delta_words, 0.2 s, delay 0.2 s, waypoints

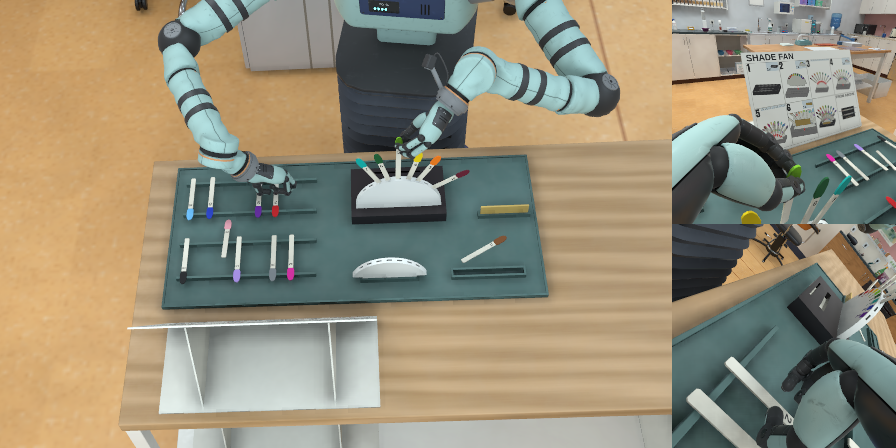R -221 1580 1184, 0 100 0, 100 0 1, 10, tips 15 23 91, 15 56 92, 6 36 62. L 45 1371 1140, -73 68 8, 10 -1 99, 0, tips 13 -34 104, 18 -45 102, 4 -45 101. Base. Camera 1605, -5 82 57, 100 6 0

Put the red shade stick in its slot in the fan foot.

R down 9 tipnear 1 tipleft 1 open 1t500500500i500500500m500500500 L down 3 tipaway 5 cw 4 tipright 1t500495499i500502498m499502499 B501500500
